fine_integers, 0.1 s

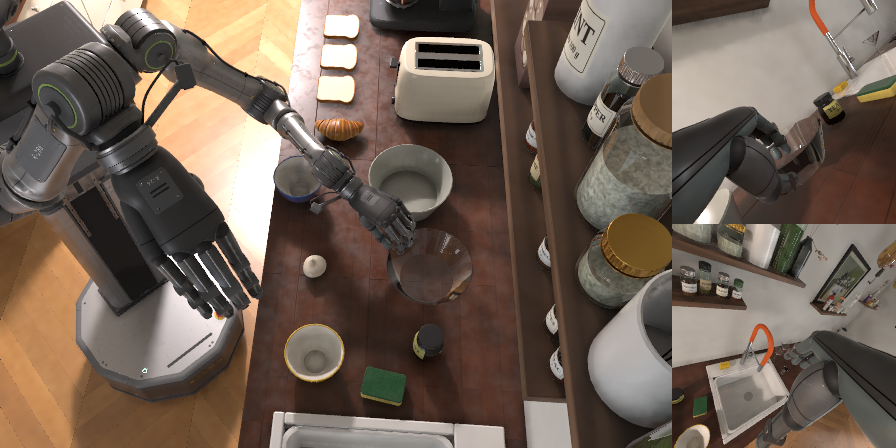R 755 38 765, 9 11 -99, 99 -10 8, 114, tips 18 -13 147, 25 124 148, 5 125 149, -15 125 145, -33 123 122. L 646 502 73, 56 10 -83, -81 -14 -56, 31, tips 18 -32 148, 25 -80 149, 5 -81 149, -15 -81 145, -33 -83 130. Camera 1125 -89 1449, -39 33 -86, 66 75 -1
75527,3794,76527,-23019,-20893,-2241,11420,1776,-1271,14697,2509,12411,14842,471,12468,14912,-1492,12512,14472,-3343,12298,12237,64569,50162,7251,-20166,16956,-5235,3093,1780,-3155,14761,2489,-8003,14925,490,-8053,14858,-1476,-8115,14470,-3297,-8346,12984

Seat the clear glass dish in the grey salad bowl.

75494,3785,76543,-23011,-20890,-2242,11420,1773,-1263,14699,2510,12406,14843,469,12463,14914,-1494,12507,14473,-3344,12294,12240,64937,50234,6325,-20164,16942,-5235,3124,1770,-3126,14766,2487,-7985,14851,491,-7989,14799,-1480,-8163,14474,-3289,-8333,12982
